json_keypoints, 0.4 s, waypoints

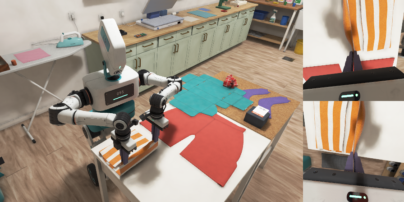R 524 -200 254, 0 0 -100, 99 14 0, 4. L 494 12 254, 0 0 -100, -99 -13 0, 5. Base. Camera 1115 -512 1099, -64 50 -59, 60 80 3
{"right": {"points": [523.7, -199.2, 374.4, 511.4, -201.2, 254.4, 535.6, -197.8, 254.4]}, "left": {"points": [493.9, 11.4, 374.0, 481.8, 10.1, 253.9, 506.2, 13.4, 254.0]}, "base": [0.0, 0.0, 0.000]}

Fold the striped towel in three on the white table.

{"right": {"points": [482.1, -205.8, 393.9, 469.7, -207.9, 274.0, 492.7, -204.6, 273.8]}, "left": {"points": [452.2, 4.6, 393.1, 440.0, 3.7, 273.1, 463.0, 6.8, 273.0]}, "base": [-0.2, 0.0, 0.000]}
